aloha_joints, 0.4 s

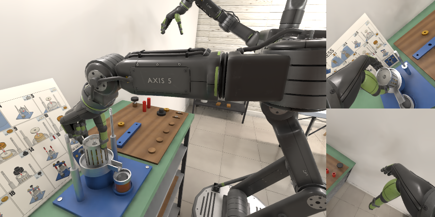R joints 118 43 -85 87 -96 89 -137, 547 -221 416, 0 0 -100, 100 0 0, 96, tips 15 -12 123, 21 106 124, 4 106 125, -13 107 122, -28 104 102. L joints 102 82 -108 81 100 -48 -8, 498 527 146, -1 -4 -100, -100 8 1, 51, tips 15 -10 124, 24 -77 126, 6 -75 125, -10 -43 56, -22 -42 51. Torso joints 455. Base. Camera 193 816 416, 32 -85 -41, -93 -37 4
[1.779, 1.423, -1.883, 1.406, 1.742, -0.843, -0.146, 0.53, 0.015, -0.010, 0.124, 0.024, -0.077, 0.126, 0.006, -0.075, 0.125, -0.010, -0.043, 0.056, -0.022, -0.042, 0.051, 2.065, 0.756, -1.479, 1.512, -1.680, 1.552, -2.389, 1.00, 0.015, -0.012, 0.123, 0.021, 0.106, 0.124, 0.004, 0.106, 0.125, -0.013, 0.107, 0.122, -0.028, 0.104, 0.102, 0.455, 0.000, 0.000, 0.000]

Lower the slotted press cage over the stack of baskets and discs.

[1.776, 1.419, -1.886, 1.403, 1.743, -0.845, -0.147, 0.39, 0.015, -0.010, 0.124, 0.024, -0.078, 0.125, 0.006, -0.075, 0.126, -0.010, -0.043, 0.056, -0.022, -0.042, 0.051, 2.064, 0.754, -1.479, 1.509, -1.680, 1.552, -2.390, 1.00, 0.015, -0.012, 0.123, 0.021, 0.106, 0.124, 0.004, 0.106, 0.125, -0.013, 0.107, 0.122, -0.028, 0.104, 0.102, 0.455, 0.000, 0.000, 0.000]
